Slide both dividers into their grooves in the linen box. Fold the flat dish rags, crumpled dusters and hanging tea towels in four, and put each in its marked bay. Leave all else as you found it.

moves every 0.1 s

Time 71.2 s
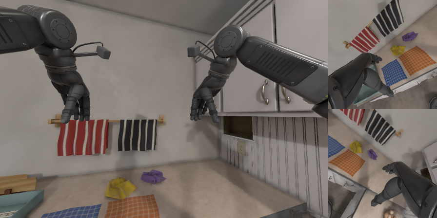C497 R533505346500600500473500596096t515488623i521606624m504606625r487607622l472604602e585510288 L435505335500600500528500404096t515512623i521394624m504394625r487393622l472396602e420506255 E484495

R499499499 L499499499
E504510
E514535
E527568
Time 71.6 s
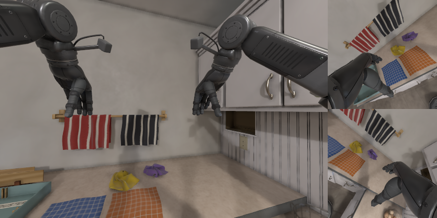C501 R537503344500600500475500597096t515488623i521606624m504606625r487607622l472604602e587509285 L438504336500600500525500403096t515512623i521394624m504394625r487393622l472396602e421505257 E486499

E539599
E545616
E545616
E537596
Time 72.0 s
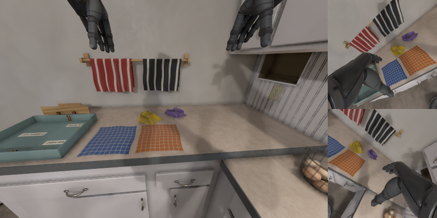C528 R557493334500600500494500600096t515488623i521606624m504606625r487607622l472604602e595499267 L459494344500600500507500400096t515512623i521394624m504394625r487393622l472396602e427495269 E496526

E524562
hold
hold
hold
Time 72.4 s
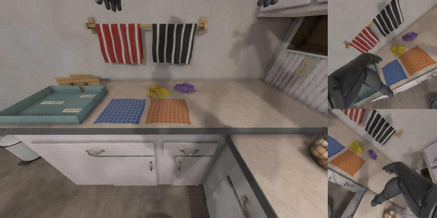C537 R563490331500600500500500600096t515488623i521606624m504606625r487607622l472604602e597495261 L466491347500600500501500400096t515512623i521394624m504394625r487393622l472396602e430492274 E500535

hold
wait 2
E502500
E516497
E544492
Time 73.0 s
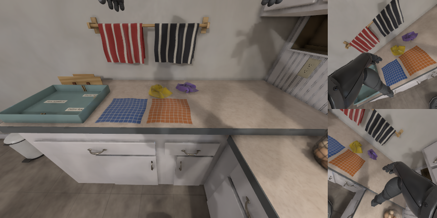C537 R566490329500600500503500600096t515488623i521606624m504606625r487607622l472604602e598496258 L470491348500600500497500400096t515512623i521394624m504394625r487393622l472396602e431492276 E502535

E578485
E606479
E618476
R499499499 E612477
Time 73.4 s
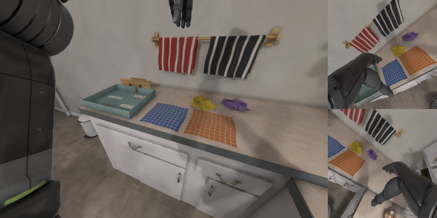C532 R602492293500600500544500590096t515488623i521606624m504606625r487607622l472604602e602497215 L522493350500600500456500410096t515512623i521394624m504394625r487393622l472396602e457494301 E526530

E587482
E553490
hold
hold
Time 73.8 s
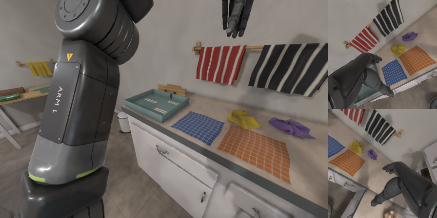C529 R614493267500600500564500577096t515488623i521606624m504606625r487607622l472604602e596499192 L550494342500600500436500423096t515512623i521394624m504394625r487393622l472396602e475495309 E540527

hold
hold
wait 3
B500504497
B500511493
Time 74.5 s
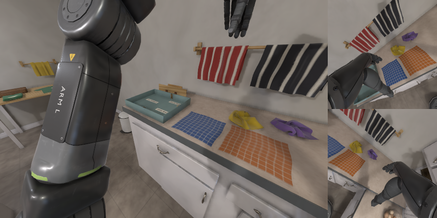C529 R614493266500600500564500577096t515488623i521606624m504606625r487607622l472604602e595499191 L551494342500600500436500423096t515512623i521394624m504394625r487393622l472396602e475495309 E540527

B501518489
B501525485
B501532481
B501538477
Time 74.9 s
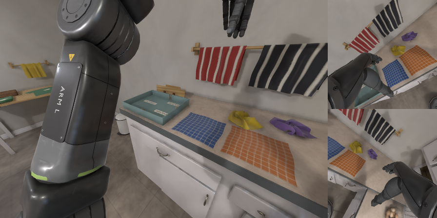C529 R613493267500600500564500577096t515488623i521606624m504606625r487607622l472604602e595498192 L550494342500600500436500423096t515512623i521394624m504394625r487393622l472396602e474495310 E540527

B502543473
B503548470
B503553467
L499500501 B503557465
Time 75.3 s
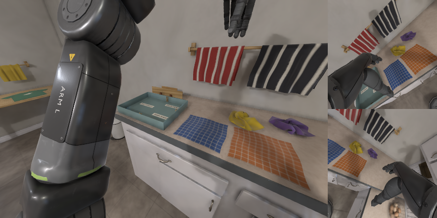C529 R614493266500600500564500577096t515488623i521606624m504606625r487607622l472604602e595499192 L550494342500600500436500423096t515512623i521394624m504394625r487393622l472396602e475495310 E540527

B504561462
B504564460
B504566459
B504569457
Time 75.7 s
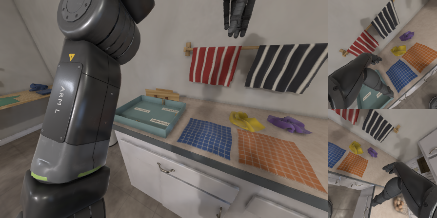C529 R614493266500600500564500577096t515488623i521606624m504606625r487607622l472604602e596499191 L550494342500600500436500423096t515512623i521394624m504394625r487393622l472396602e475495309 E540527

B505570457
B504570457
B504569457
B504569457
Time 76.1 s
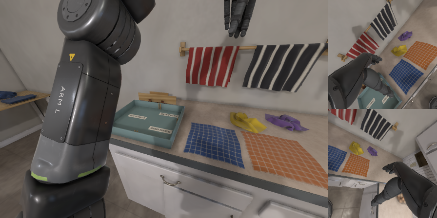C529 R614493266500600500564500577096t515488623i521606624m504606625r487607622l472604602e596499191 L551494341500600500436500423096t515512623i521394624m504394625r487393622l472396602e476495309 E540527

B505568458
B504564460
B504561462
B503559464
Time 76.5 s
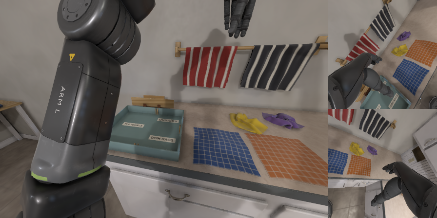C529 R614493266500600500564500577096t515488623i521606624m504606625r487607622l472604602e596499191 L550494341500600500436500423096t515512623i521394624m504394625r487393622l472396602e476495309 E540527

B503554466
B503550469
B502545472
B501538476
